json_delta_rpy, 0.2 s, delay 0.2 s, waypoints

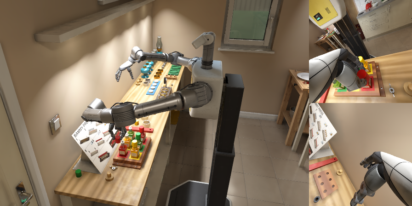R 682 -334 1164, 0 0 -100, 88 48 0, 104, tips 9 -10 133, 25 112 135, 6 113 135, -11 113 131. L 541 251 1032, -5 14 -99, 93 36 1, 23, tips 15 -29 134, 28 -68 136, 8 -70 135, -11 -46 60. Base. Camera 61 1365 1915, 19 -86 -48, -98 -22 0

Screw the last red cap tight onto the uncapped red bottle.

{"right": {"position": {"x": 0.3, "y": -0.7, "z": -0.2}, "ring": {"ring_x": -0.1, "ring_y": 0.0, "ring_z": 0.0}}, "left": {"position": {"x": -16.8, "y": -31.9, "z": 0.8}, "rotation": {"roll": -0.4, "pitch": 0.2, "yaw": 6.9}, "grip": 0.09, "thumb": {"thumb_x": 5.0, "thumb_y": -35.5, "thumb_z": -14.0}, "index": {"index_x": -4.7, "index_y": 20.2, "index_z": -7.5}, "middle": {"middle_x": -1.2, "middle_y": 16.1, "middle_z": -7.0}, "ring": {"ring_x": 0.0, "ring_y": 0.2, "ring_z": 0.3}}, "base": {"forward": 0.0, "left": 0.4, "turn_left": 0.0}}
